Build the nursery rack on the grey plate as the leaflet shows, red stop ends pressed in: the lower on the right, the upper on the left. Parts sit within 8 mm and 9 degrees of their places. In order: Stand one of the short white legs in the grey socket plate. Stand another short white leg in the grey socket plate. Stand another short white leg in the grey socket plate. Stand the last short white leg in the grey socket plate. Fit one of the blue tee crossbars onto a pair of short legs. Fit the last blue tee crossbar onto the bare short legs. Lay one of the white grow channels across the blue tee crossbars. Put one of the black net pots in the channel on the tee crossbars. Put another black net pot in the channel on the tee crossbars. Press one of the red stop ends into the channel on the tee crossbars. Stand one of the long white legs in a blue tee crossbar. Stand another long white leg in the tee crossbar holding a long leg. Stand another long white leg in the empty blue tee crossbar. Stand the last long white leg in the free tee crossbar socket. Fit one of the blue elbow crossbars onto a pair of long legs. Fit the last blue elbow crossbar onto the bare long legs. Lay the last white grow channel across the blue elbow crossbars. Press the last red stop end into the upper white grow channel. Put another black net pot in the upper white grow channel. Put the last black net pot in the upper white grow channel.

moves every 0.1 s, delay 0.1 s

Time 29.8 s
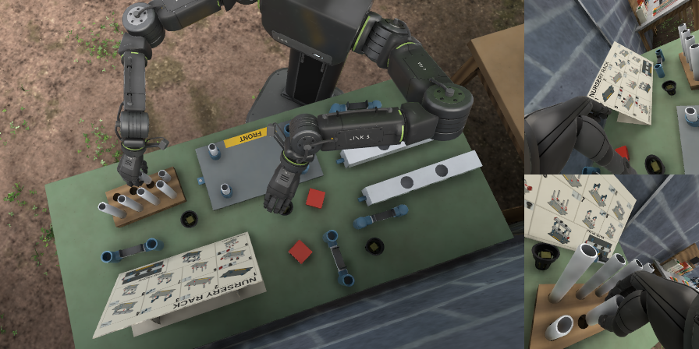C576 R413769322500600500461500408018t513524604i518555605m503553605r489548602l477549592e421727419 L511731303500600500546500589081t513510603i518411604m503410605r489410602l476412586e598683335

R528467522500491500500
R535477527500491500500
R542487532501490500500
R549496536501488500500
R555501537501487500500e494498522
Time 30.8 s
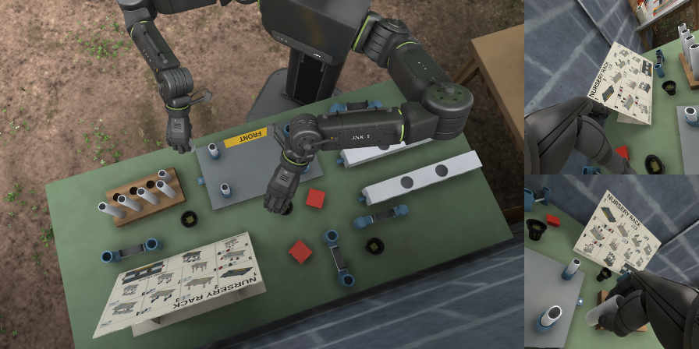C576 R451759345499600500492499400018t513524604i518555605m504553606r490548602l477549592e416723434 L511731303500600500546500589081t513510603i518411604m503410605r489410602l476412586e598683335

R571502506501486499500
R571501502500486499500e514498460
R571501500500485500500e516489457
R570502498500485500500e519487455
R569505496500485500500
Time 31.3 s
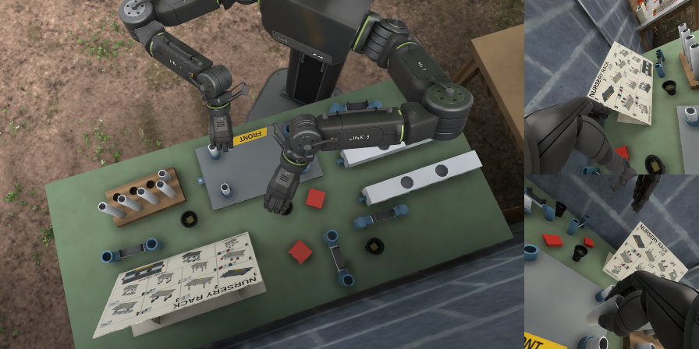C576 R480760346499600500513500401018t513524604i518555605m504553606r490548602l477549592e420723421 L511731303500600500546500589081t513510603i518411604m503410605r489410602l476412586e598683335

R569507494500486499500
R568510491500486499500
R567512489500485499500
R566515487500485499500
R565518486500485500500e542509459
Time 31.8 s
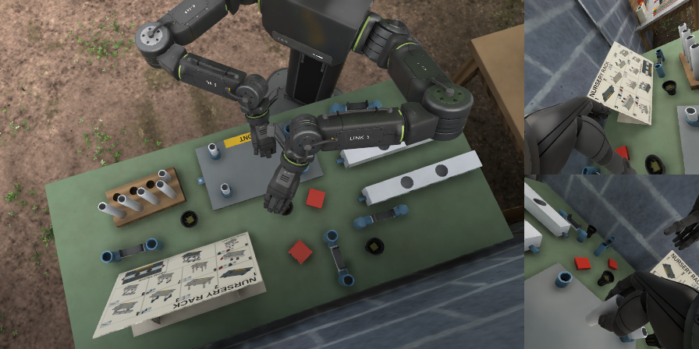C576 R509764342499600500533501406018t513524604i518555605m504553606r490548602l477549592e432723401 L511731303500600500546500589081t513510603i518411604m503410605r489410602l476412586e598683335

R562519485499486500500
R558519486499486499500
R547520488499488499500
R533520492499491499500
R518517496e516518493
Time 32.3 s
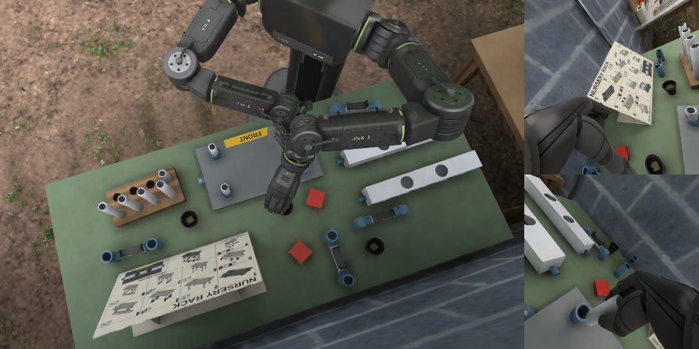C576 R533772336499600501551501414018t513524604i518555605m504553606r490548602l477549592e450727385 L511731303500600500546500589081t513510603i518411604m503410605r489410602l476412586e598683335

R507511499
R502504500500499500500
hold
hold
hold
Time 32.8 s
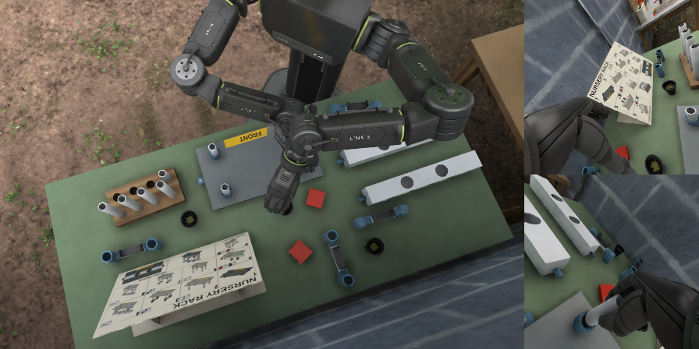C576 R536776335499600501554501416018t513524604i518555605m504553606r490548602l477549592e454731383 L511731303500600500546500589081t513510603i518411604m503410605r489410602l476412586e598683335

R499499501499500499500
hold
R498501502498500499500
R497503503497500498500
R497506504497500498500
R497508503
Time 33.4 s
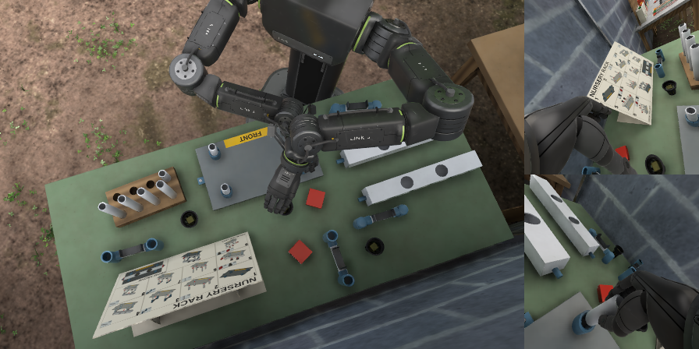C576 R536776335501600499554498416018t513524604i518555605m504553606r490548602l477549592e453732384 L511731303500600500546500589081t513510603i518411604m503410605r489410602l476412586e598683335

R499509502
R499509501
R500511501
R500514501
R500518501
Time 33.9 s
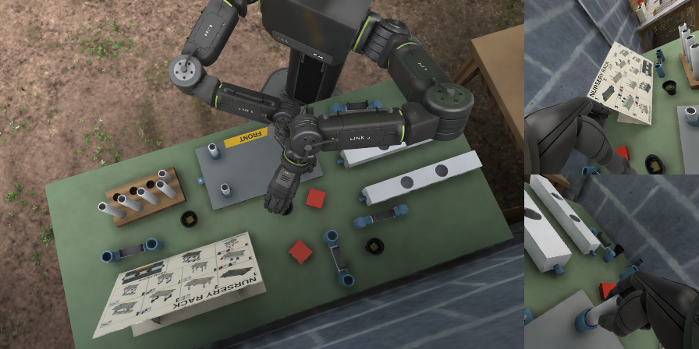C576 R535780335502600497554496416018t513524604i518555605m504553606r490548602l477549592e452735385 L511731303500600500546500589081t513510603i518411604m503410605r489410602l476412586e598683335

R500520501
R500517502
Rt502517495i499488496
R499504501499500500500
hold
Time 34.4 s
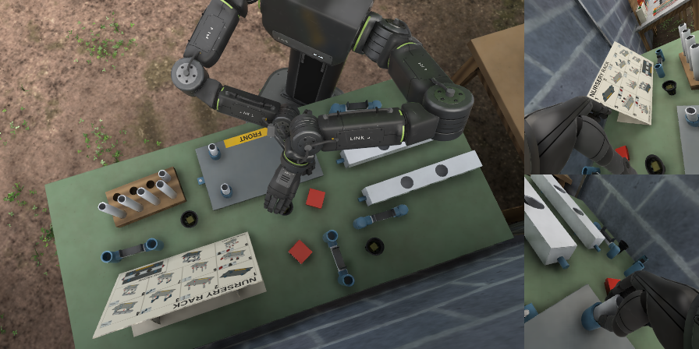C576 R535787335502600497554496416018t513524604i518555605m504553606r490548602l477549592e452740386 L511731303500600500546500589081t513510603i518411604m503410605r489410602l476412586e598683335

hold
hold
R499500501t501513496i500491497m500494498
R499498501t500505499i500497499m500498499
R499490501t500499500i500501500m500501500r500501500l500501500
R499479501t500499500i500501500m500501500r500502500l500502500
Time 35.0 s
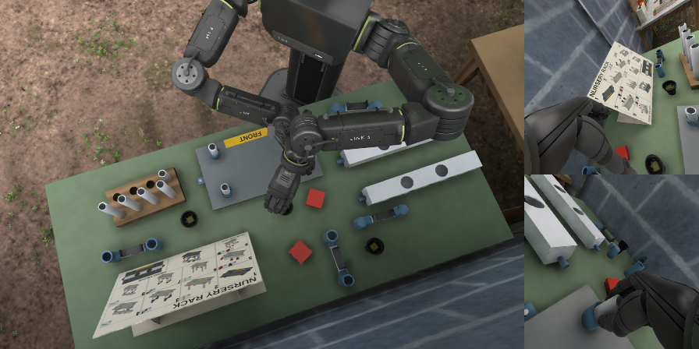C576 R535787335502600496554496416019t514523604i518555605m503553606r490548602l477549592e452740386 L511731303500600500546500589081t513510603i518411604m503410605r489410602l476412586e598683335

R498468502500501500500t500498500i500502500m500502500r500503500l500503500
R495462503500503500500t500498500i500502500m500502500r500503500l500503500e494476498
R484464505500507500500t500495500i500505500m500507500r500507500l500507500
R470468506500512500500t500490500i500510500m500512500r500515500l500516500
R454474509501516500500t499489500i500512500m500513500
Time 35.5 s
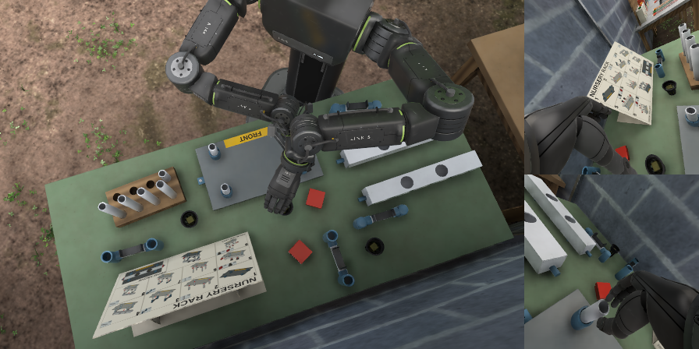C576 R532774336502600496550496413028t513518604i518560605m503559606r489554602l476555592e450733386 L511731303500600500546500589081t513510603i518411604m503410605r489410602l476412586e598683335

R442478510501519500500i500508500r500512500l501511500
R434484510501520500500m500504499r500508500l501506500e459483534
R431488508501520500500t500499500l500504500e460478537
R429493506501520500500e461480541
R429495504501520500500
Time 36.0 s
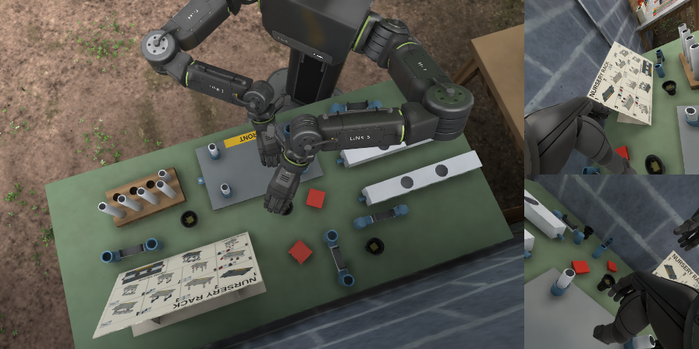C576 R507767339501600497525497403048t513509604i518569605m503570605r489570602l477571592e435726397 L511731303500600500546500589081t513510603i518411604m503410605r489410602l476412586e598683335

R429498503501519500500
R429500502501519500500
R429501502501518500500
R429501501501518501500
R430501500501518501500e484497535
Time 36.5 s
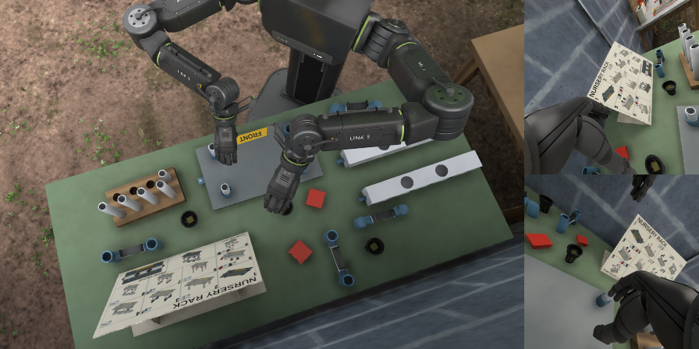C576 R478766340501600498498498400048t513509604i518569605m503570605r489570602l477571592e423724415 L511731303500600500546500589081t513510603i518411604m503410605r489410602l476412586e598683335

R430502498501517501500e489496528
R430503494501517501500
R431505490501516500500
R433506484500516500500
R436508478500516501500
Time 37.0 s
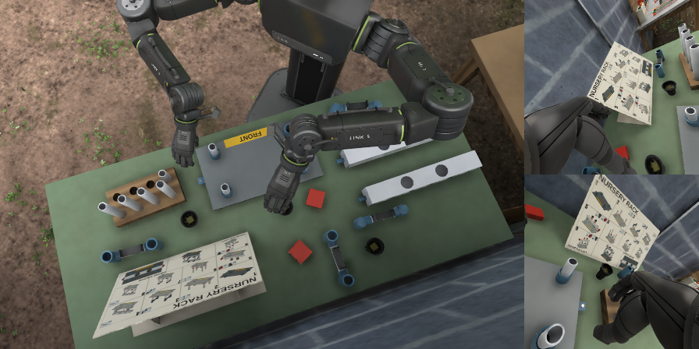C576 R448768338501600499474500404048t513509604i518569605m503570605r489570602l477571592e418723427 L511731303500600500546500589081t513510603i518411604m503410605r489410602l476412586e598683335

R442511475500515501500
R450513474500513501500
R464516479500509501500
R478516486500507501500
R490512493
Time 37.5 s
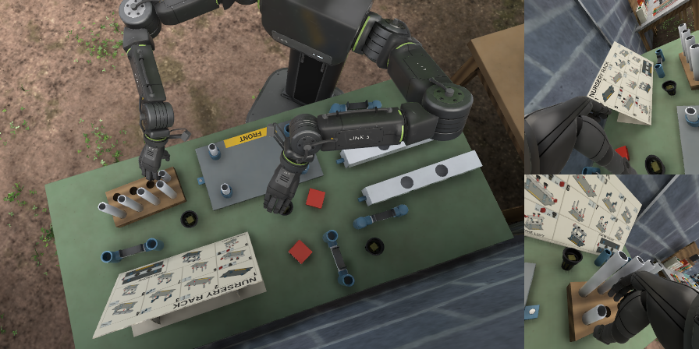C576 R426773328501600500456500410048t513509604i518569605m503570605r489570602l477571592e419725424 L511731303500600500546500589081t513510603i518411604m503410605r489410602l476412586e598683335

R497506498
hold
hold
hold
R502504499t500504500i500497500m500497500r500497500l500498500 Lt500498501i500502501m500503500r500503500l500502501
R503509499t500506500i500495500m500495500r500495500l500496500 Lt500492501i500508501m500508500r500508500l500506503
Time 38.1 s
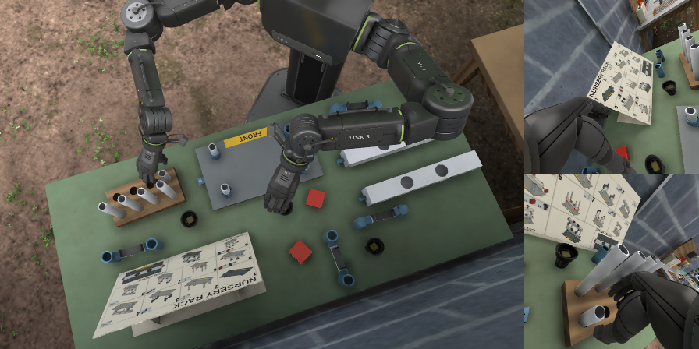C576 R424775327500600500454500411048t513509604i518569605m503570605r489570602l477571592e420727422 L511731303500600500546500589081t513510603i518411604m503410605r489410602l476412586e598683335

R503517499i500495500r500495500l500496500 Lt500489501i500512501m500512500r500512500l500508504
R502524500t500505500i500495500m500495500r500495500l500496500 Lt500488500i500512500m500512500r500512500
R501529500t500504500i500495500m500495500r500495500l500496500 Lt500488500i500511500m500512500r500512500l500506503
R500529501t500504500i500495500r500495500l500495500 Lt500497500i500501500m500501500r500506500l501506502
R500521501t500504500i500495500m500496500r500494500l500496500 Lt500489500i500506500m500504500r500505500l501508502
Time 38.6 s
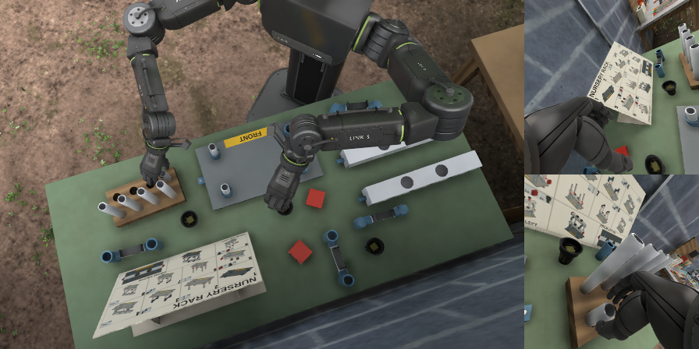C576 R425783326500600500454500411034t513516604i518562605m503563605r489563603l477566592e420730421 L511731303500600500546500589058t513496604i518426605m503425605r490425602l476421590e598683335

Rt500504500i500494500m500496500r500494500l500495500 Lt500497500i500503500m500503500l500505501
Rt500504500i500494500m500496500r500494500l500495500 Lt500492500m500503500l500503500
Rt500504500i500494500m500496500r500494500l500495500 Lt500501500m500502500
Rt500504500i500494500m500496500r500494500l500495500
Rt500499500i500499500m500496501r500494500l500494500 Lm500501500
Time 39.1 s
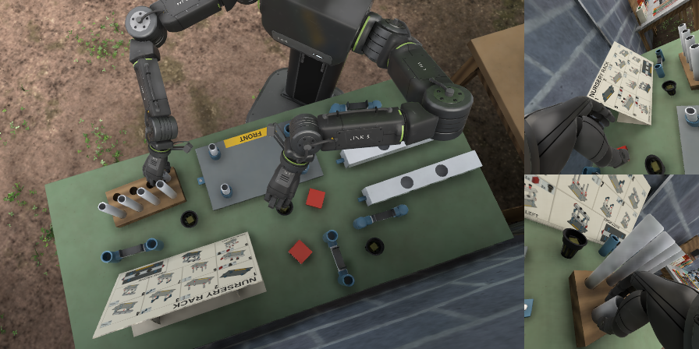C576 R425788326500600500454500411022t513521605i518555606m503557605r489555603l476558592e421733421 L511731303500600500546500589046t513488605i518430606m503429605r490430602l477429592e598683335

Rm500496500r500494500l500494500 Lm500501500
Rm500495500r500494500l501494500
Rm500494500r500494499l501494500 L501499502
Rt500508499i500495499m500499500r500499499l500497500
Rt501515497i500492498m500499499
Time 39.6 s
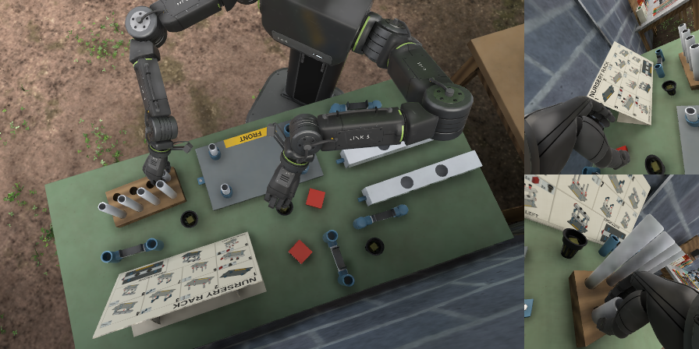C576 R425788326500600500454500411021t513519605i518554606m503552606r489545602l477549592e421733421 L511731303500600500546500589048t513491605i518430606m503430605r490430602l477429592e598683335

Rt501520494i499490496m500497497
Rt501515496i499492498
Ri499491497
hold
R501494501t501513497 L504501499500501500500
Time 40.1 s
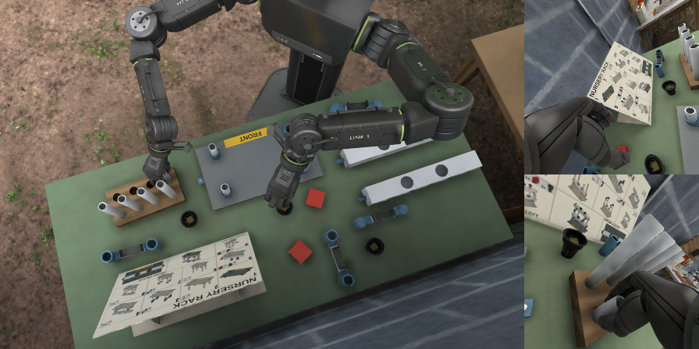C576 R425788326500600500454500411018t513523604i517554606m503553605r489546602l476548592e421733421 L511731304500600500546500589048t513491605i518430606m503430605r490430602l477429592e598683335

R501485501 L509504494500504500500
R502473502500498501500 L516512488500508500500
R503464504500495501500 L523524483500511500500
R508460512500491500500e493481513 L529534478500514500500
R515462523500486500500 L533541474500517500500
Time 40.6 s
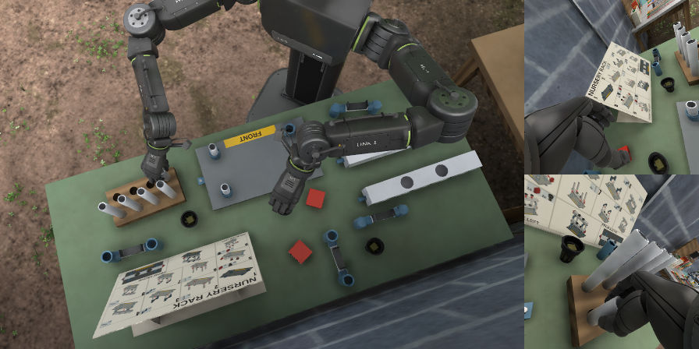C576 R425782327500600500456500410018t513522605i517553606m503553605r489546602l476548592e420730422 L515734300500600500553500585048t513491605i518430606m503430605r490430602l477429592e603687334

R522467536500482500500t501514496 L536543471500518501500
R528472546500479500500t501516495i500490497m501494498 L539542468499519501500e530531501
R533477551500477500500t501518494i500490497 L541540467499518500500
R538481551500476499500t501519494m501492497 L542538465499518500500
R544484547501476499500 L543538465499518500500
